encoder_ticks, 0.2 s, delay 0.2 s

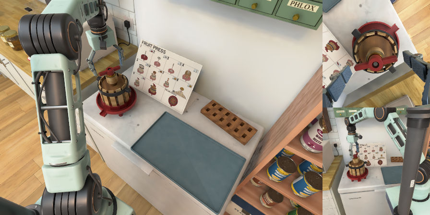R joints -35 35 -2 72 1 73 -31, 511 326 255, 0 0 -100, -90 43 0, 121. Torso joints 406. Base. Camera 27 -236 815, 55 32 -77, 51 -86 1
1648,2449,2028,2865,2061,2878,1691,121,406,0,0,2048

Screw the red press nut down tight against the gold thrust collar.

1648,2289,2031,3046,2056,2857,1693,121,406,0,0,2048
